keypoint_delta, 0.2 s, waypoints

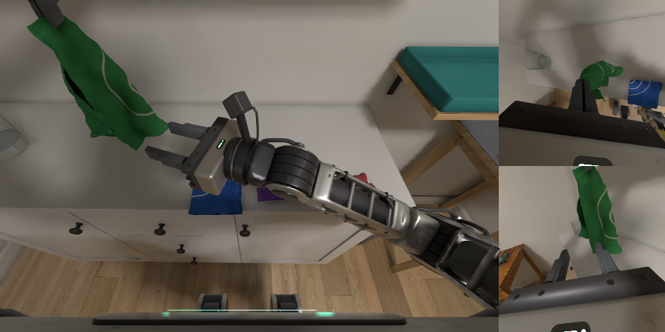R -136 249 230, -93 9 37, 37 1 93, 49. L -278 106 338, -37 87 32, 88 44 -17, 2. Base. Head 0 54. Camera 1286, 0 81 58, 100 0 0

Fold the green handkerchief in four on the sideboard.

R501499500501504499500503499 L499500500497498500505502499 B501500500 E503497
